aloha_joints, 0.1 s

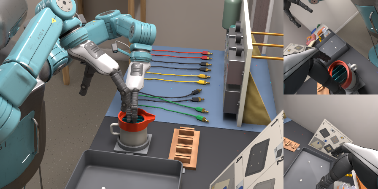R joints 131 2 -65 94 79 -115 87, 459 44 304, 0 0 -100, 100 0 0, 96, tips 15 -12 123, 21 106 124, 4 106 125. L joints -22 91 55 130 118 -68 -25, 399 277 132, -1 -1 -100, -41 91 0, 96, tips 15 13 123, 21 -104 125, 4 -106 125. Torso joints 152. Base. Camera 935 -632 788, -42 76 -50, 87 49 0
[-0.379, 1.593, 0.965, 2.270, 2.052, -1.195, -0.436, 1.00, 0.015, 0.013, 0.123, 0.021, -0.104, 0.125, 0.004, -0.106, 0.125, 2.290, 0.033, -1.135, 1.647, 1.374, -2.005, 1.525, 1.00, 0.015, -0.012, 0.123, 0.021, 0.106, 0.124, 0.004, 0.106, 0.125, 0.152, 0.000, 0.000, 0.000]

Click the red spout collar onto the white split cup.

[-0.323, 1.630, 1.002, 2.231, 2.122, -1.251, -0.414, 1.00, 0.015, 0.012, 0.123, 0.021, -0.106, 0.124, 0.004, -0.106, 0.125, 2.289, 0.033, -1.136, 1.647, 1.373, -2.004, 1.525, 1.00, 0.015, -0.012, 0.123, 0.021, 0.106, 0.124, 0.004, 0.106, 0.125, 0.152, 0.000, 0.000, 0.000]
